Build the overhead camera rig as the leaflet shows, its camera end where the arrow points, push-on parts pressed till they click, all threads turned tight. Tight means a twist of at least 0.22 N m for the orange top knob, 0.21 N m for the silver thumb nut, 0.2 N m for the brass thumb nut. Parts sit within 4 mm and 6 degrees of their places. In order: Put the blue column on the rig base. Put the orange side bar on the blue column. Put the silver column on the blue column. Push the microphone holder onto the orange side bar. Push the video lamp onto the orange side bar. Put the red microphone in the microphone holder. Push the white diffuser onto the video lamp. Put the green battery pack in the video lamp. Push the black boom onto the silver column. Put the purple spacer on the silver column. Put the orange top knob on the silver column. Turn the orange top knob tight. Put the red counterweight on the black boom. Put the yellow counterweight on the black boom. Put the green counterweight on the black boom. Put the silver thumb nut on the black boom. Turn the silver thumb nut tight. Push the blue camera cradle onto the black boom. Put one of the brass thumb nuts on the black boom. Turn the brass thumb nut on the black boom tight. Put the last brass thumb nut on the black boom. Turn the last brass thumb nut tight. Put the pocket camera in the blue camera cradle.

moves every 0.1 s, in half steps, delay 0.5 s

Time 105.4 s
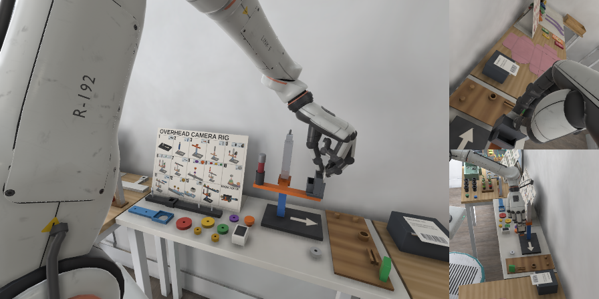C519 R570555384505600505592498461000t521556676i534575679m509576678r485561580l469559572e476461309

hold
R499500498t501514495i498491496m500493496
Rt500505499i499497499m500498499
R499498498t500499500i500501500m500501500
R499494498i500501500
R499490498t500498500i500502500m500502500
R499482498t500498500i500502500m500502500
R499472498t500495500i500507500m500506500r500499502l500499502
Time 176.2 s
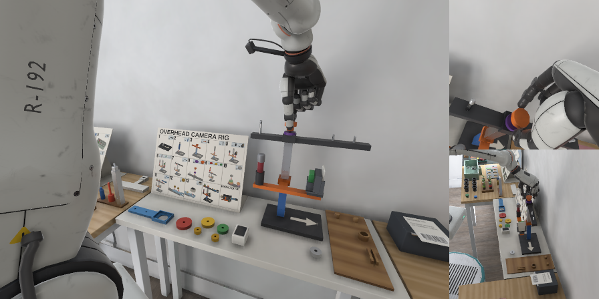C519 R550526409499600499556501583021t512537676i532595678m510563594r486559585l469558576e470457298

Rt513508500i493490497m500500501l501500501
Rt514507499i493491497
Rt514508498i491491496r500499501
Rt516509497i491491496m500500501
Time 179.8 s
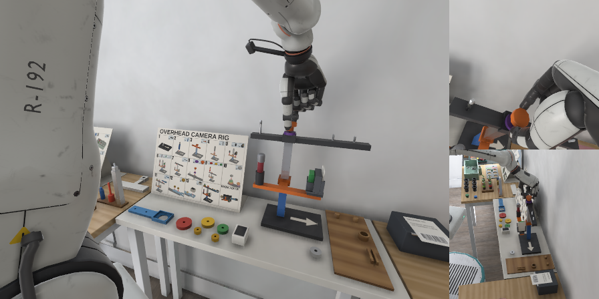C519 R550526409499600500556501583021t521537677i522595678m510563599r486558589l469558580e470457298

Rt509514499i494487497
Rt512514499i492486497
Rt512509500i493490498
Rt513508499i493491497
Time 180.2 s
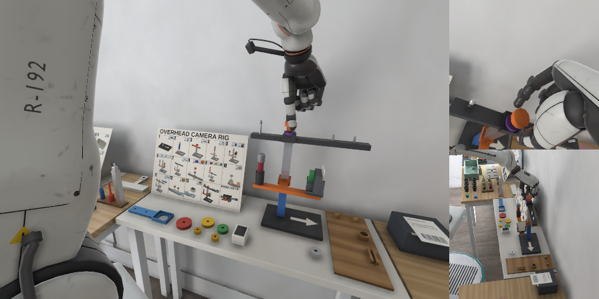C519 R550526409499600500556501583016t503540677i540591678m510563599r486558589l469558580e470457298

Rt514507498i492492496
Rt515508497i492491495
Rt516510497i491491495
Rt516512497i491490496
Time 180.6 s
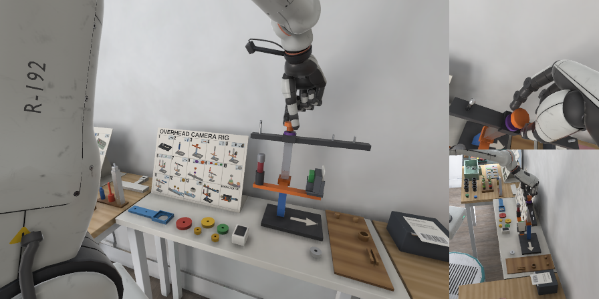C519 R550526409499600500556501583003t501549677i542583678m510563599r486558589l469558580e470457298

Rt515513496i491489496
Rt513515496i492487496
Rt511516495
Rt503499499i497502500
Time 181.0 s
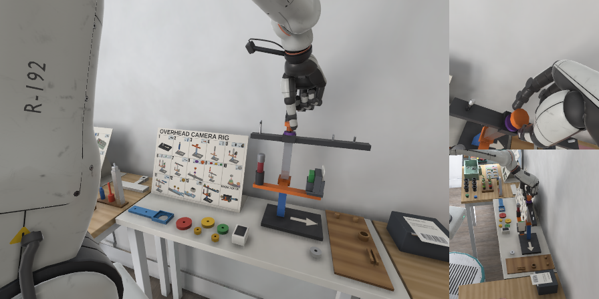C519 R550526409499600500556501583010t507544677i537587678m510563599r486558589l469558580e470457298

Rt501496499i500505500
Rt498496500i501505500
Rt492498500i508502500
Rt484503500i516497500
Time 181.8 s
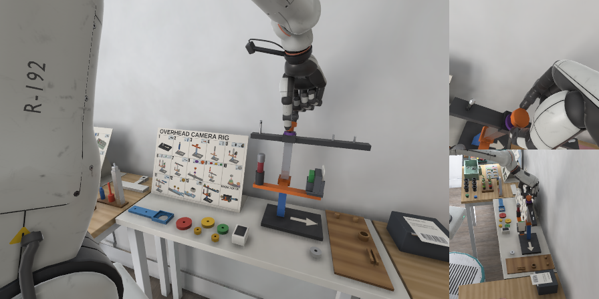C519 R550526409499600500556501583022t521536676i522596678m510563599r486558589l469558580e470457298

Rt511514498i492486496
Rt513509500i493490497
Rt513508500i493490497
Rt514508499i493491496
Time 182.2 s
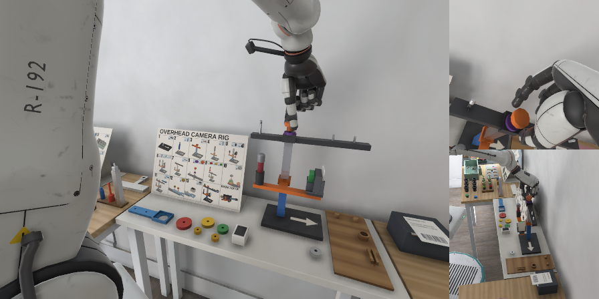C519 R550526409499600500556501583012t500542677i543589678m510563599r486558589l469558580e470457298

Rt515508498i492491496
Rt516509497i491491496
Rt516510497i490490496
Rt516513496i491489495
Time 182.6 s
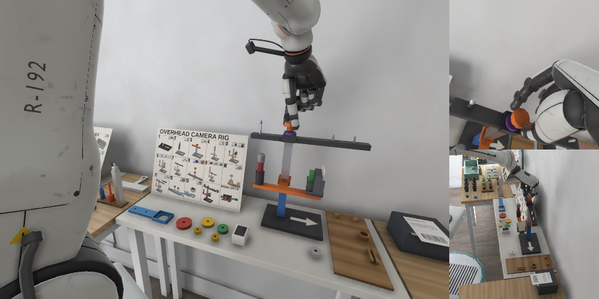C519 R550526409499600500556501583003t501549676i541583678m510563599r486558589l469558580e470457298

Rt514514496i492487496
Rt512516496i495486496
R498498497t504500499i496501500
Rt501497499i499504500
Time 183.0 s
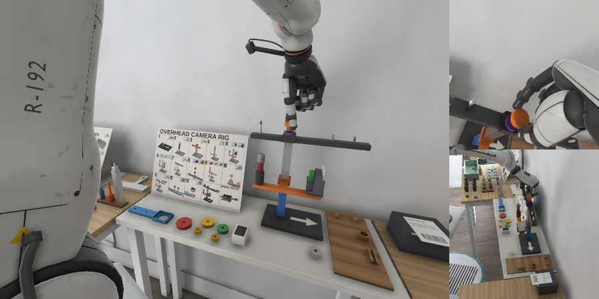C519 R550526409500600500556501583011t508543677i536588678m510563599r486558589l469558580e470457298

Rt500496499i500505500
Rt495497500i504503500
Rt487501500i512499500
Rt480507500i518493500
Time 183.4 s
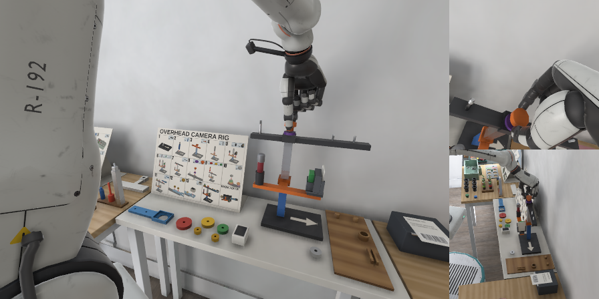C519 R550526409500600500556501583017t519540677i524592678m510563599r486558589l469558580e470457298

Rt481511500i518490500
Rt490511500i509490499
Rt502512500i499488498
Rt511514499i493486497
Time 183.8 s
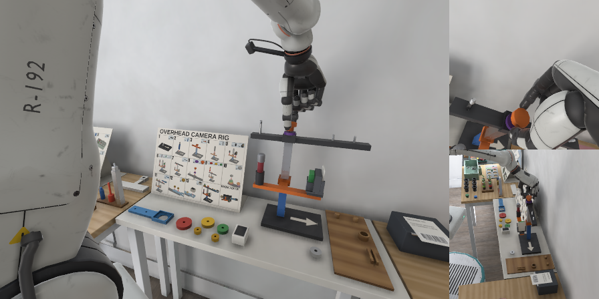C519 R550526409499600500556501583023t520536676i523597678m510563599r486558589l469558580e470457298

Rt512513498i493486496
Rt513508500i494490497
Rt514507499i493491496
Rt514507499i491491496
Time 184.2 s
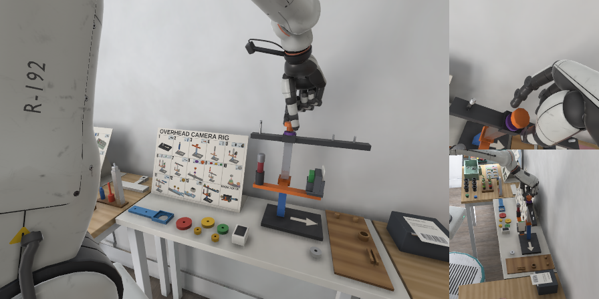C519 R550526409499600500556501583009t498545677i544587678m510563599r486558589l469558580e470457298

Rt515508498i490491496
Rt516510497i490490496
Rt516511496i491489495
Rt515513495i492488495
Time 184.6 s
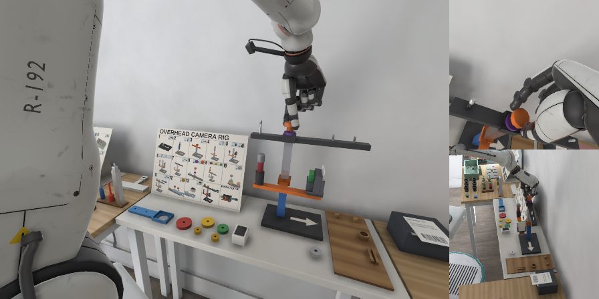C519 R550526409499600500556501583003t502549677i542583678m510563599r486558589l469558580e470457298

Rt513515495i494487495
Rt511516496i496486496
Rt503498500i498503500
Rt500495500i499505500
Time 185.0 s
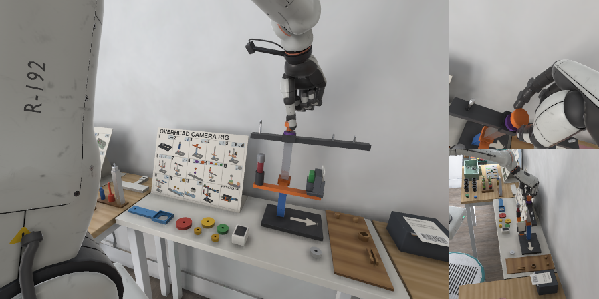C519 R550526409499600500556501583012t509543677i533589679m510563599r486558589l469558580e470457298

Rt497496500i502505500
Rt490499500i509501500
Rt483505500i517496500
Rt480510500i519490500
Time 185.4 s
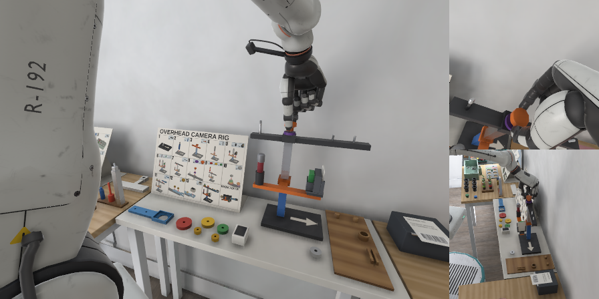C519 R550527409500600500556500583017t521539677i523592678m510563599r486558589l469558580e470457298

Rt486511500i513489500
Rt497512499i503489499
Rt508513499i495487497
Rt512514498i492486496
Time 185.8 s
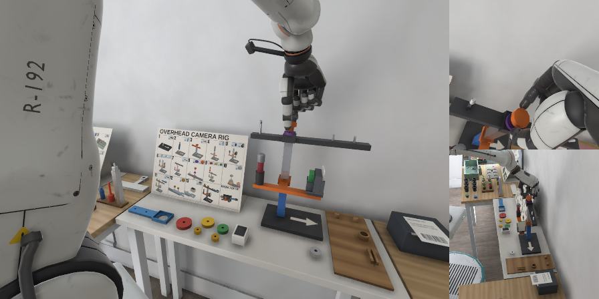C519 R550526409499600500556501583024t518535677i525597678m510563599r486558589l469558580e470457298

Rt513508500i493490497
Ri493490497
Rt514507499i492491496
Rt514508498i491491496
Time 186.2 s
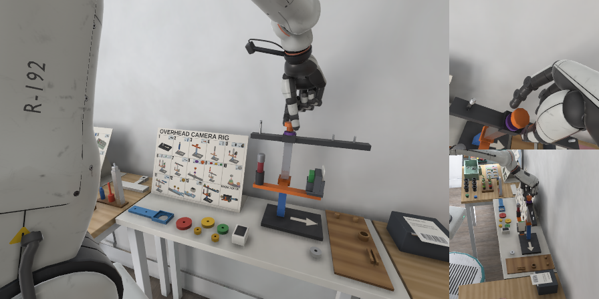C519 R550526409499600499556501583006t499547677i544585678m510563599r486558589l469558580e470457298

Rt515509497i490491496
Rt516511496i491490495
Rt515513496i491488495
Rt513514496i493487496
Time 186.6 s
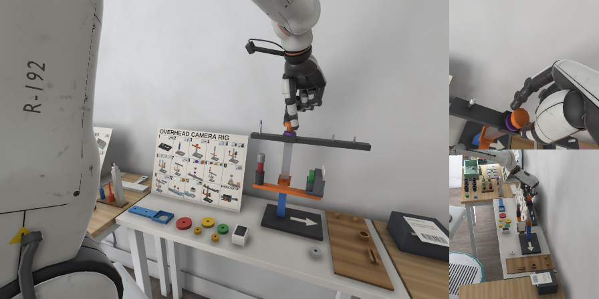C519 R550526409499600500556501583005t503548677i541584678m510563599r486558589l469558580e470457298

Rt511515496i495486496
Rt504499499i497501500
Rt501496499i499504500
Rt499496499i501505500
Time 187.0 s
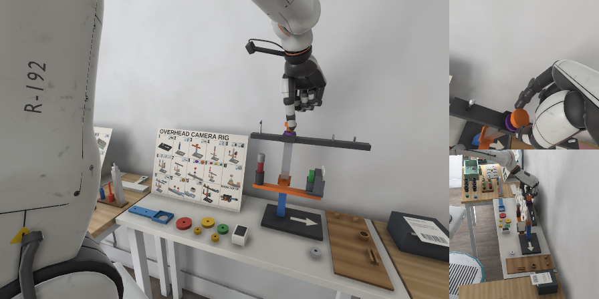C519 R550526409499600500556501583013t510542677i533590679m510563599r486558589l469558580e470457298

R499498498t493498500i506502500
Rt485502500i514498500
Rt480508500i519492500
Rt483511500i517490500
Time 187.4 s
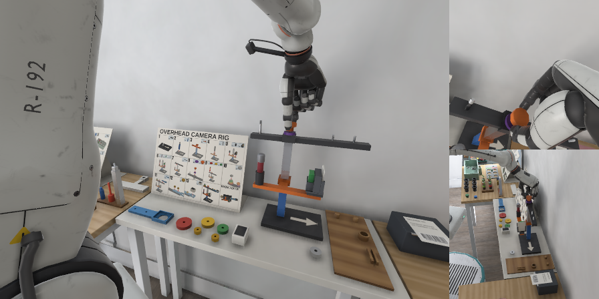C519 R550526409500600500556501583018t522539677i522593678m510563599r486558589l469558580e470457298

Rt493511500i507490499
Rt504513500i497488498
Rt511514499i492486496
Rt513509500i493489497
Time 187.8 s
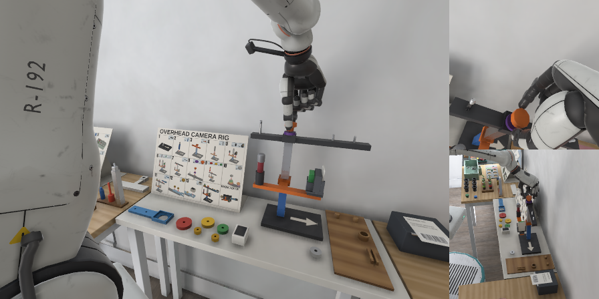C519 R550526409499600500556501583023t514536677i529596678m510563599r486558589l469558580e470457298

Ri494490497
Rt513507499i493491497
Rt514508498i492491496
Rt516508497i491491495
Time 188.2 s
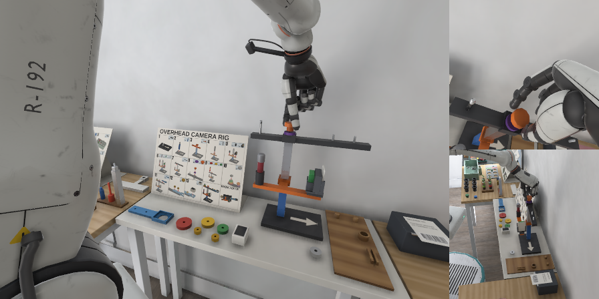C519 R550526409499600499556501583004t500549677i543584678m510563599r486558589l469558580e470457298

Rt516510496i490490495
Rt516512496i490489495
Rt515514496i492488496
Rt513515496i495487496
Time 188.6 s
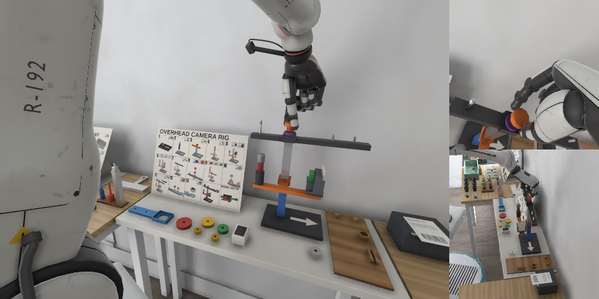C519 R550526409500600500556501583005t503547677i540585678m510563599r486558589l469558580e470457298

Rt505500499i496501500
Rt502498499i498503500
Rt500496500i499505500
Rt497497500i503503500
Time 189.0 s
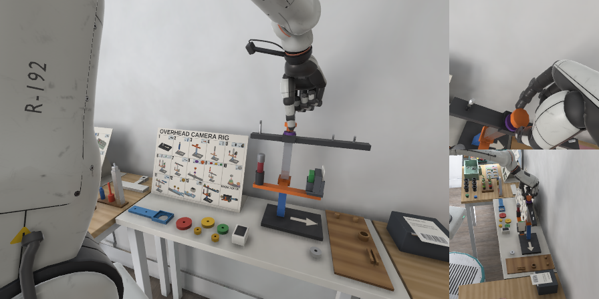C519 R550526409500600500556501583015t513541677i529591678m510563599r486558589l469558580e470457298

Rt489500500i511500500
Rt482506500i518495500
Rt480510500i518490500
Rt488511500i511490500
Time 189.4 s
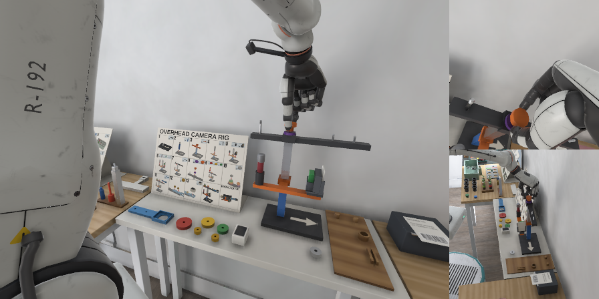C519 R550526409500600500556501583019t521538677i522593678m510563599r486558589l469558580e470457298

Rt499512500i501489499
Rt509514499i494487497
Rt512514499i492486496
Rt513508500i494490497
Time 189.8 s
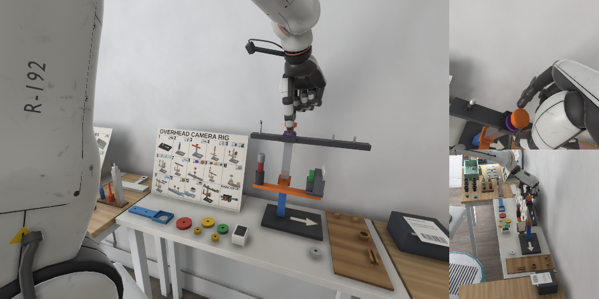C519 R550526409499600500556501583022t514536677i530596678m510563599r486558589l469558580e470457298

Rt513507499i493491496
Rt514507498i492491496
Rt515508498i491491496
Rt515509497i490490496
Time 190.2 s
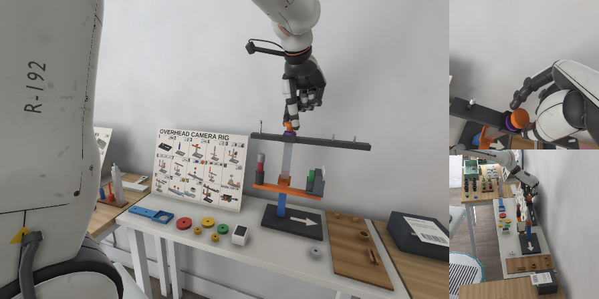C519 R550526409499600499556501583004t500549677i543584678m510563599r486558589l469558580e470457298

Rt516511496i491490495
Rt515513496i491488496
Rt513515496i493487496
Rt511516496
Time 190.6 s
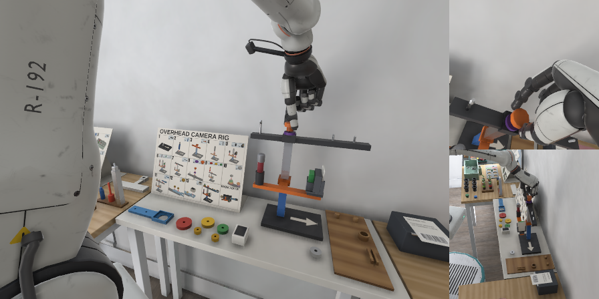C519 R550526409500600499556501583007t505546677i539586678m510563599r486558589l469558580e470457298

Rt503499499i497502499
Rt500496499i499505500
Rt498496499i501505500
Rt492498500i508502500
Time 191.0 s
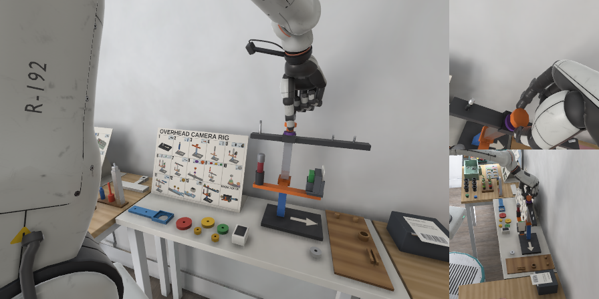C519 R550527409500600500556501583016t515540677i528591678m510563599r486558589l469558580e470457298

Rt484503500i515497500
Rt480509500i519491500
Rt485511500i515489500
Rt495512500i505489499
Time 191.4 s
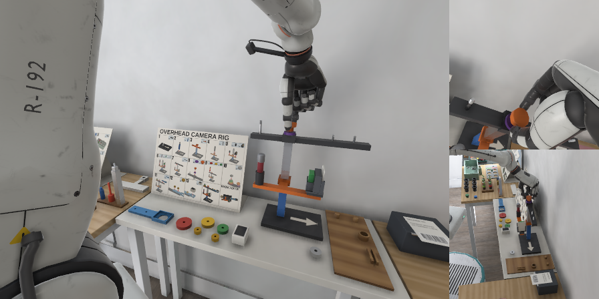C519 R550527409499600500556501583020t521538677i522594678m510563599r486558589l469558580e470457298

Rt505513500i496488498
Rt511514499i492486496
Rt513509500i493490497
Rt513508499
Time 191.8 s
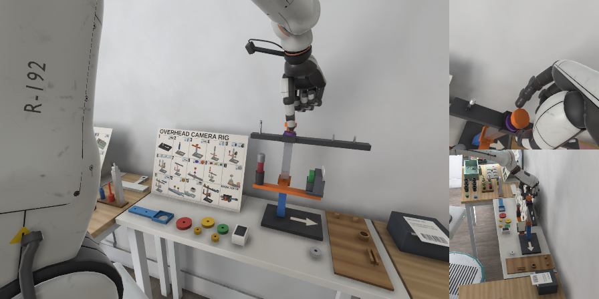C519 R550526409499600500556501583018t506539677i537593678m510563599r486558589l469558580e470457298

Rt514507499i493491497
Rt514508498i492491496
Rt516509497i491491495
Rt516511496i490490495
